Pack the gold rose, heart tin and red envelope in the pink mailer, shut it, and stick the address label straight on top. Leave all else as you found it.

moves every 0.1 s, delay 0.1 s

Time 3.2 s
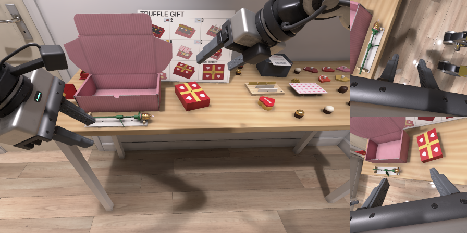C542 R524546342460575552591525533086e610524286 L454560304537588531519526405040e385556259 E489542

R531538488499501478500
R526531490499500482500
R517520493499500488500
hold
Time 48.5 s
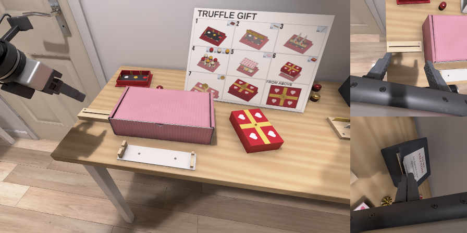C544 R667575355522566571519425564000e619527254 L430562333520585549593499462069e370527255 E509545

R501480502
R500479501
R500477499
R500474498e500485496
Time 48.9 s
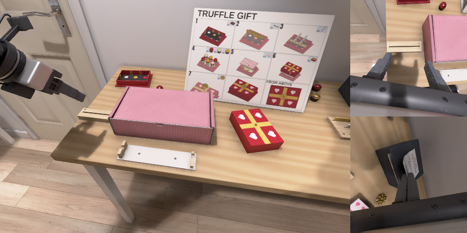C544 R667566355523566572519425563000e619523253 L430562333520585549593499462069e370527255 E509545

R499471496
R498471495
R498476494
R497482495
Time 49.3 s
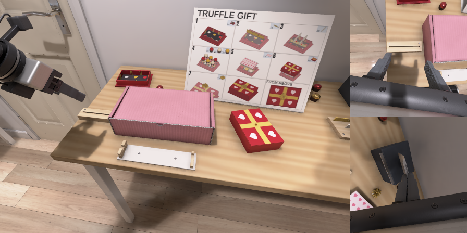C544 R666554353523566572519425563000e620517250 L430562333521585549593499462069e370527255 E509545

R496490492501500500500
R493496486
R486499476502499500500 L500500500
R480499468503499500500
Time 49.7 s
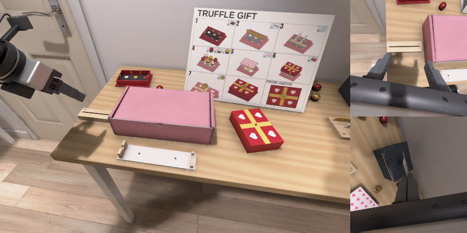C544 R663551347522565573519424562000e623516240 L430562333521585549593499462069e370527255 E509545

R474500462503498500500
R467500460504498499500
R461501462504498499500
R456500468504498499500
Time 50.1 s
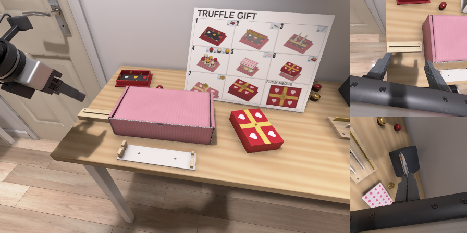C544 R649551331522560577516420558000e627525217 L430562333521585549593499462069e370527255 E509545

R451501478503498500500
R448502486503498500500
R446503495503498499500
R445503501502498499500
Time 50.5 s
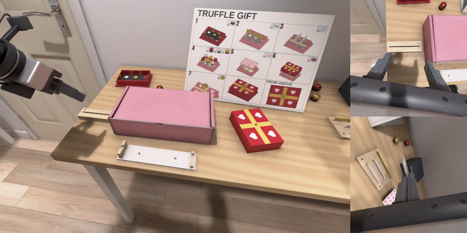C544 R628551324520556581514417554000e626531209 L430562333520585549593499462069e370527255 E509545

R444503505502498500500
R445503506503498500500
R445503506
R445503506502499500500e501481531
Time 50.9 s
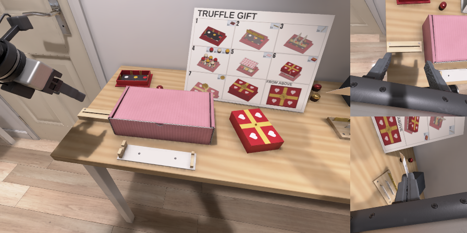C544 R604553326519553583512415551000e626527216 L430562333520585549593499462069e370527255 E509545

R445503506503499500500e499478537
R445502506503499500500
R445503506503498500500
R445503506502498500500
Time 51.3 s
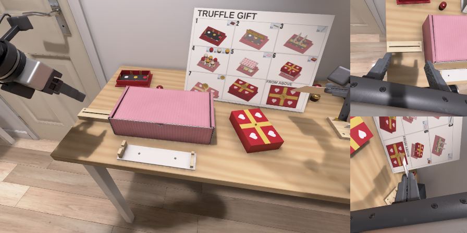C544 R580554329518549585510413548000e625517235 L430562333520585549593499462069e370527255 E509545

R445503505502499500500
R445503505503499500500e472483560
R445503506503498500500e466486558
R445502506503498499500e458485556
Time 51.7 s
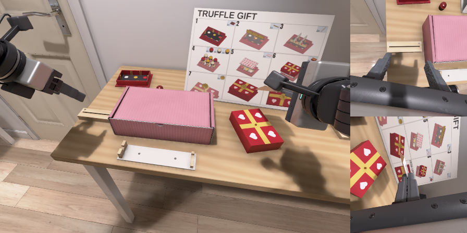C544 R556555331516545588509411544000e613511260 L430562333520585549593500462069e370527255 E509545

R445503506502498499500e452488552
R445503506502499499500e450494547
R445503506503499500500e448500542
R445503505503498500500
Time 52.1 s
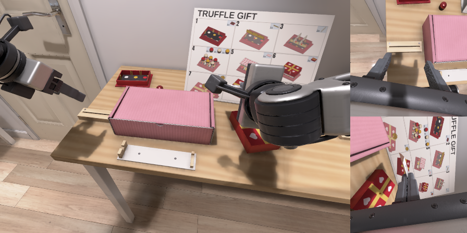C544 R533556333515542590507409541000e592507281 L430562333520585549593499462069e370527255 E509545

R445502505503498499500
R445503505502498499500e445504523
R444502506502498500500e440491515
R446502506503499500500e440488509
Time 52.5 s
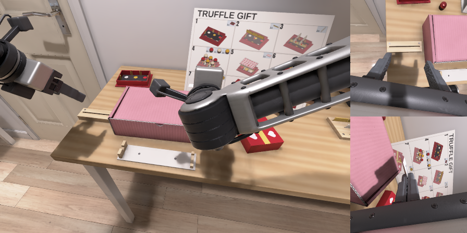C544 R509557336513538591506408538000e567507291 L430562333520585549593499462069e370527255 E509545

R451502505503499499500
R457503504502498499500
R468502503
R479501501501499500500
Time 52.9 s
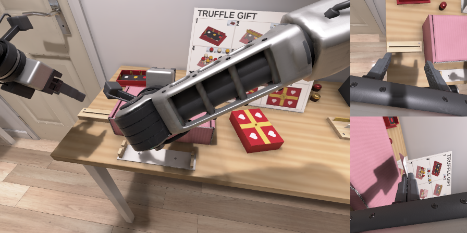C544 R490558338512535593504406535000e549508293 L430562333520585549593499462069e370527255 E509545

R490500501
hold
R500500500
hold
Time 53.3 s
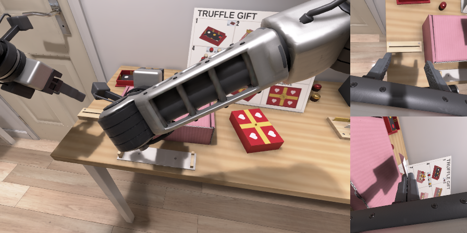C544 R488558338512535593504406534000e546509293 L430562333521585549593499462069e370527255 E509545

R500501500
R501507500
R501514499
R500520497
R499523495501499501500
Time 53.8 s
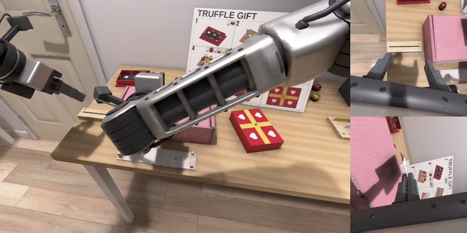C544 R488562338512535593504406534000e545512294 L430562333521585549593499462069e370527255 E509545

R499523493
R499520492500500500500
R499517493
R500514496500500500513
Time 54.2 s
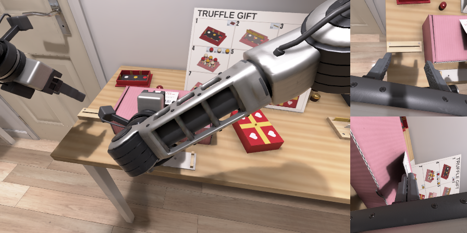C544 R488571335511534593505406534000e543517294 L430562333520585549593499462069e370527255 E509545

R500508498500500500500
hold
hold
R500500499
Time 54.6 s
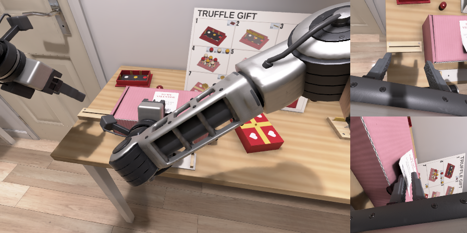C544 R488574334511534593505406534013e542519294 L430562333521585549593499462069e370527255 E509545

R499499493
R498498485
R497496479499500500500
R497495477498500500500
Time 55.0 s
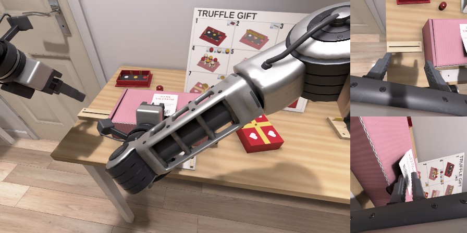C544 R487574330511534593505406534013e541519294 L430562333521585549593499462069e370527255 E509545

R498494485492500501500
R500493496487500502500
R501493502483500502500
R500493502481500502500
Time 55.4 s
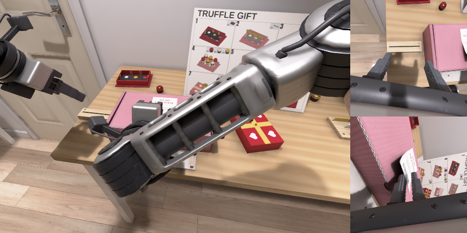C544 R487571325511550586506413550013e545516294 L430562333521585549593499462069e370527255 E509545

R500492502483500502500
R500493502485500502500
R500495501489500502500
R500497501493500501500
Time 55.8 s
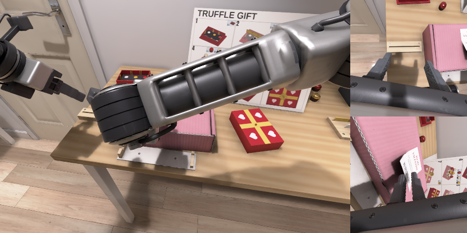C544 R486568326509568573509427568013e551515294 L430562333521585549593499462069e370527255 E509545

R500499501496500500500
hold
hold
hold
R501505502500499500500
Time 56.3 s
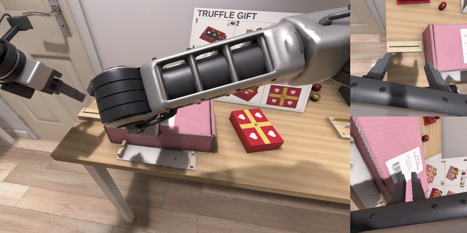C544 R486568326509571570509429570013e552514294 L430562333520585549593499462069e370527255 E509545

R502511505
R502516505500499500500
R501518504501499500500
R501516502
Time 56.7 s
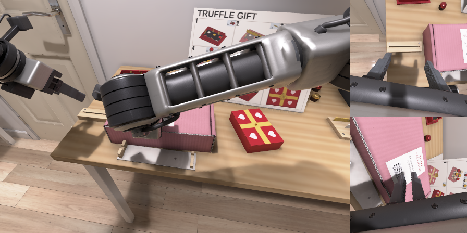C544 R487573327508571570508429570013e553518295 L430562333521585549593499462069e370527255 E509545

R500511501
R500500502
R501492507
R502492520
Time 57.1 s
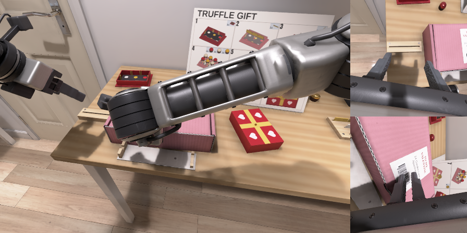C544 R487575328507570571507429570013e553518295 L430562333521585549593499462069e370527255 E509545

R503497529
R503505524
R501509513
R500501506
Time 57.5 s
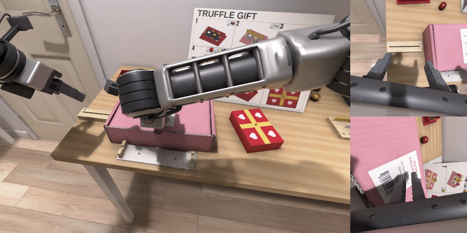C544 R488575338508571571508429570013e554519295 L430562333520585549593499462069e370527255 E509545

R501492507
R502492520
R503497529
R502506524
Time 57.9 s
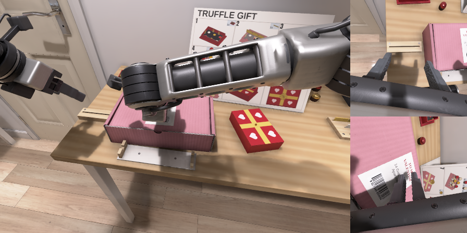C544 R489573344508570571508429570013e554519295 L430562333521585549593499462069e370527255 E509545

R501510512
R500502504
R502490500500500500506
R507479496
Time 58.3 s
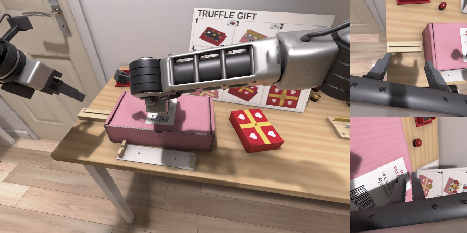C544 R489575349508570571508429570013e554519295 L430562333521585549593499462069e370527255 E509545

R515474489500500500512
R527476482
R537482476500500500513
R542485474
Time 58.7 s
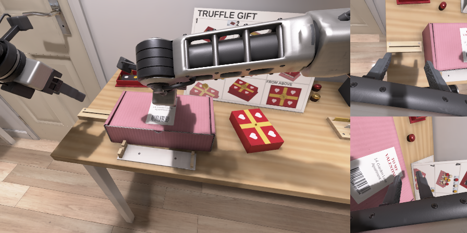C544 R498565343507570571507429570043e567513293 L430562333521585549593499462069e370527255 E509545

R542486473500500500513
R542486473
R542487473499500500509
R538488476e538490477
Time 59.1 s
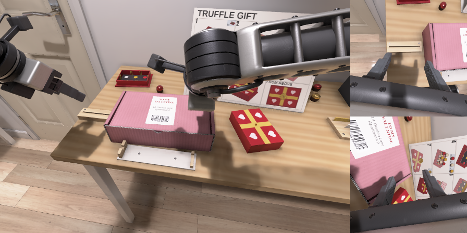C544 R516558332507570571507429570066e586509285 L430562333521585549593499462069e370527255 E509545

R532490479500501500504
R523492485
R516495490
R508498496
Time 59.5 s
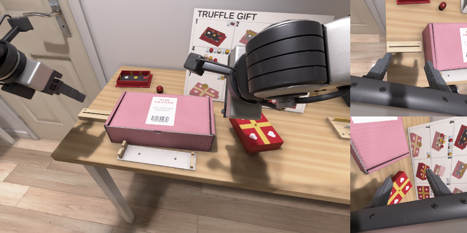C544 R528555324507570571508429570070e596507277 L430563333521585549593499462069e370527255 E509545

hold
R500500500
hold
hold
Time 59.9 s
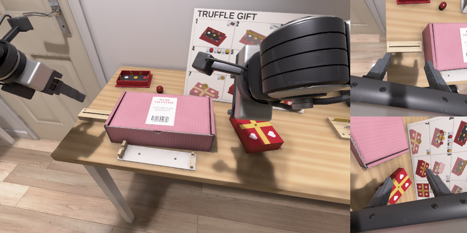C544 R530554323507570571508429570070e597507277 L430563333520585549593499462069e370527255 E509545

hold
hold
hold
hold
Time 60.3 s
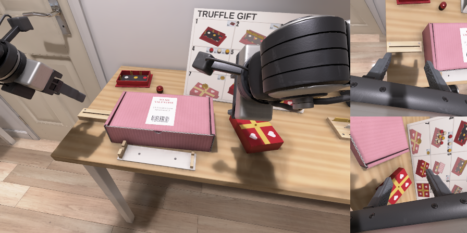C544 R530554323507570571508429570070e597507277 L430563333520585549593499462069e370527255 E509545

hold
hold
hold
hold
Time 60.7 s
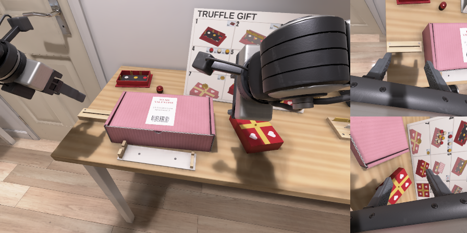C544 R530554323507570571508429570070e597507277 L430563333520585549593499462069e370527255 E509545

done
